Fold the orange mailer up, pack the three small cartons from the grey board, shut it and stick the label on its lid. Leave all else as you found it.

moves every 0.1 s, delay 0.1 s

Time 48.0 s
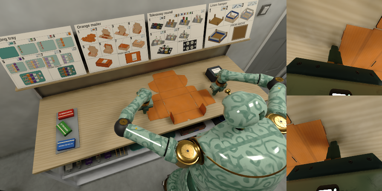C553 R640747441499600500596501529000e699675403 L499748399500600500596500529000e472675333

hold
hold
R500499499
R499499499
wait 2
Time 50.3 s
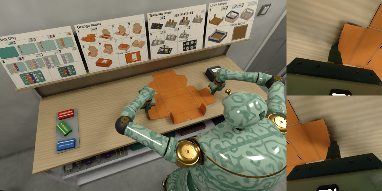C553 R636742440501600500596499528000e695672405 L503743400499600499595502530000e474673336

R502498500 L499497499
R518515504 L482514495
R519522505 L481522495501500498500
R509519502500500503500 L491520497501500497500
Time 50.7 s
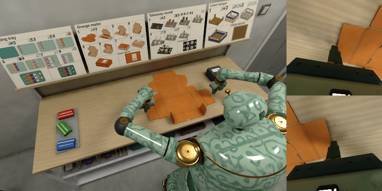C553 R640746441500600500596500528000e698674403 L499746399500600500595500530000e472675333

R497513499499500504500 L504514500501500496500e500505500
R490508497499500504500 L510507502501500496500
R489502497499500504500 L511501503502500497500
R493498497499500504500 L508498501502500497500
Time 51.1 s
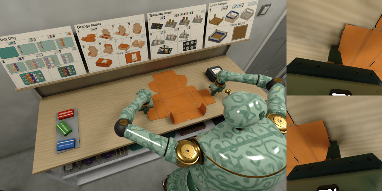C553 R637750441495600498596506528000e698677403 L501750399505600501595495530000e472676334

R494494497499500506500 L507494501502500494500
R493491497498500508500 L507491501502501491500
R491488497497500511500 L509488501503501489500
R489486496497500512500e508497495 L511487502503500488500
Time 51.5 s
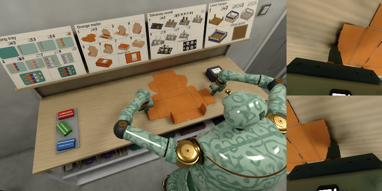C553 R636746440486599495595515528000e701677402 L503747400514599505594485529000e471677330

R486485495497500512500 L515485503503500488500
R484486495497500511500 L516487503503500489500
R486492496498500508500 L514492503502500492500
hold
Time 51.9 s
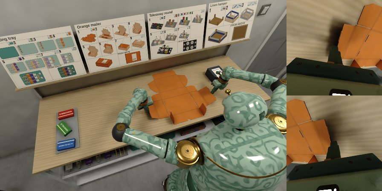C553 R633740439473596492592528527000e703676400 L506741401527596509592472529000e470676328

L506503501
hold
hold
hold
R490494496500500501500 L511494502500501499500
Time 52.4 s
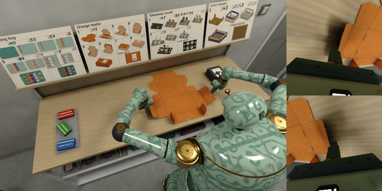C553 R632741439472596492592529527000e703676401 L507741401528596509591471529000e470677328

R481488494500500502500 L520489504
R475488492500500499500 L525488505500500501500
R478491494501500496500 L523492505499500504500
R497497499501500494500 L503497500499500505500
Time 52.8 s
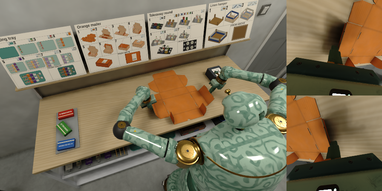C553 R625737437472596492592529527000e698674403 L514738403527596509591472529000e472675333

R519503504501500495500 L482503495499500505500
R529511507502500494500 L471510492498500506500
R530515507502500493500 L471515492498500507500
R530511508503500490500 L470512492497500510500
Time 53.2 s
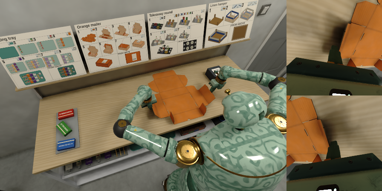C553 R632740439481598494594520528000e701675402 L507740401519598506594480529000e471675331

R529503511503500488500 L469504495497500512500e500493500
R516495524503500488500 L474495513497500512500
R498491539503500490500 L483491534497500510500
R482493545502500494500 L493492548498500506500
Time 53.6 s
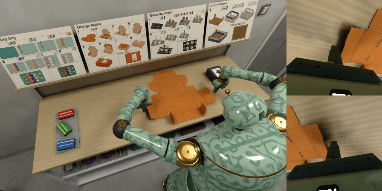C553 R640740447496600498596505529000e695673405 L496741403504600501595496530000e474672337

R474495543 L501495550
R469497535 L510497546
R466500527e452502514 L517500540
R460506511 L530506529
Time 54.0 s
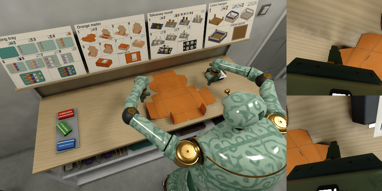C553 R629739463499600499596501529000e675674412 L496740423501600499595500530000e486673354

R458511496 L538511518
R467518490 L533518508
R480520494501500500500 L521520504
R490514496 L510515501
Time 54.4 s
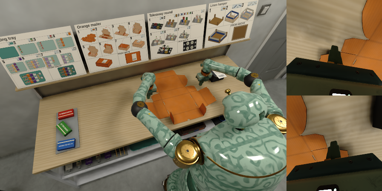C553 R615745462500600499596501529000e664677413 L508745430500600499595500530000e493677361

hold
R500499499
hold
R500500500 L501500500
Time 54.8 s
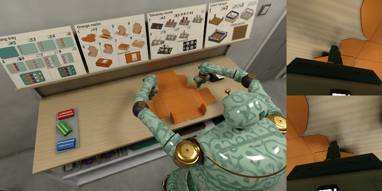C553 R613747462500600500596500529000e664678413 L510748430500600500596500530000e494678361

R499503499 L501503501
R498506499 L501506501
R497507499 L502507501
R496505498 L504505501
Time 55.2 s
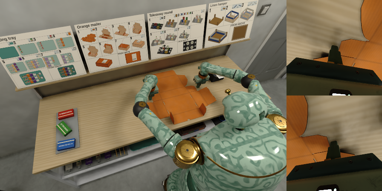C553 R613749462500600500596501529000e663679413 L510750431500600500595500530000e494679362

R495503498 L506502501
R494501498 L507501501
R494500498 L507501501
R495500498 L505501501
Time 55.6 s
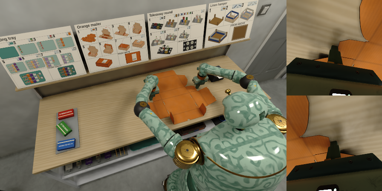C553 R611750461500600500596500529000e662679413 L512751431500600500595500530000e496680363

R495498498 L505499501
R495495498 L505496501
R495490498 L505492501
R494487497 L506487500
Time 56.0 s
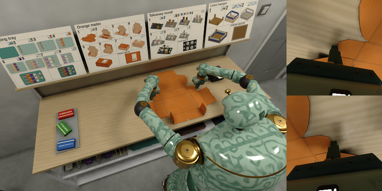C553 R611749461501600500596499528000e662678413 L512750432499600499595501530000e496679363

R492484497 L508484501
R491483497 L510483501
R488483496 L512483502
R490487496 L511486502
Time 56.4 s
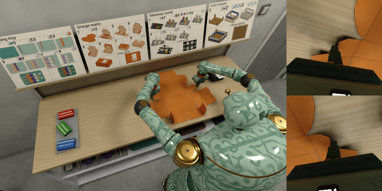C553 R609743461501600500596499528000e661675413 L514744432499600499595501530000e496675363

R503500500 L497499499
R517513504 L483513495
R518520504500500502500 L481520495501500498500
R509519501500500503500 L491519497501500498500
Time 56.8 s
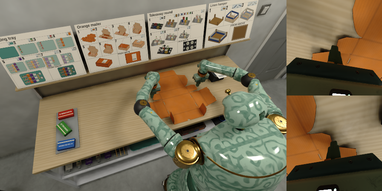C553 R612744462500600500596500529000e665677413 L510745431500600499595500530000e493678361

R497513498499500503500 L504513500501500497500e500506500
R490507497499500504500e496503501 L511507503501500496500e502502502
R489501497499500504500 L511500503501500496500
R492497497499500504500 L508497501501500497500
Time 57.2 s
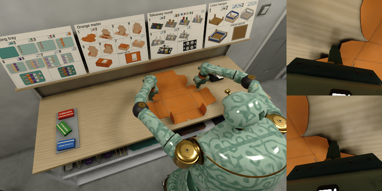C553 R611750461495600498596506529000e664679413 L512750432505600501595495530000e494680362

R494494498499500505500 L506493500502500495500
R494491498498500508500 L506491501503500491500
R493489497497500513500 L507489501503501487500
R491489496496500516500 L509488501504501484500
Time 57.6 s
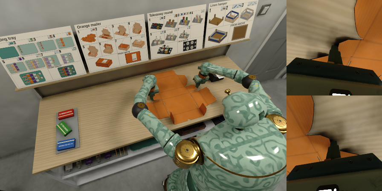C553 R609747461486599496595514528000e668680413 L514747432514599504594486530000e491680359

R489488496495500518500 L512488502505500483500
R488488496495500518500 L512488502505500483500
R491493497497500512500 L510492501503501488500
hold
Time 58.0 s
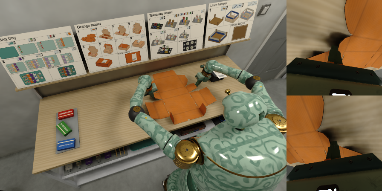C553 R606742460464593489589538526000e673682412 L517742433535593511589463527000e487682355

hold
hold
R492494497498500508500 L508495502502500492500
R484490495496500515500 L515490504504500485500
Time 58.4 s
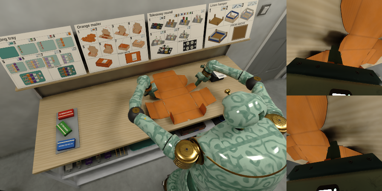C553 R605741460461592489588540526000e673683412 L518742433538592512588460527000e487683355

R479490494495500515500 L520489504504500484500
R476491493497500512500 L523491505503500488500
R475494492499500504500 L525495506501500497500
R476499493501500496500 L526498506499500505500
